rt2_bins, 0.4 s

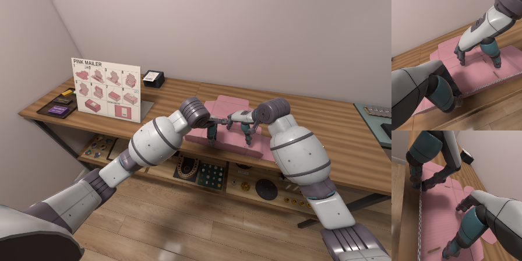R 706 -66 44, 6 -10 -99, 65 76 -4, 116, tips 24 -12 152, 31 120 157, 6 130 154. L 623 51 56, -15 -21 -97, -99 0 15, 0, tips 21 -36 153, 28 -53 151, 7 -57 152. Base. Head 14 49. Camera 166 19 635, 64 16 -75, 25 -97 0

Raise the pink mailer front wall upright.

0 153 107 135 145 163 174 0 128 128 128 127 131 127 128 128 128 128 128 128 127 129 128 255 128 127 127 128 128 128 128 128 128 128 128 128 128 128
